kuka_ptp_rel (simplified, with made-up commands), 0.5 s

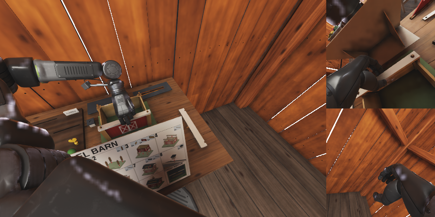R joints 76 93 -36 122 -93 61 -155, 408 -370 1291, 49 9 -86, 85 15 50, 40, tips 15 20 124, 21 74 125, 4 74 125, -12 75 122, -27 77 109. L joints 104 72 -121 111 120 -78 -107, 295 317 939, 6 5 -100, 71 70 8, 17, tips 15 -32 126, 22 -64 124, 3 -64 123, -10 -40 66, -22 -39 60. Torso joints 340. Base. Head 22 51. Camera 66 28 1425, 57 24 -79, 38 -93 0

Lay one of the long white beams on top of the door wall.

L: PTP_REL {A1 -0.30, A2 -0.02, A3 0.05, A4 0.03, A5 -0.14, A6 0.21, A7 -0.02}
L: GRIP(2.1)
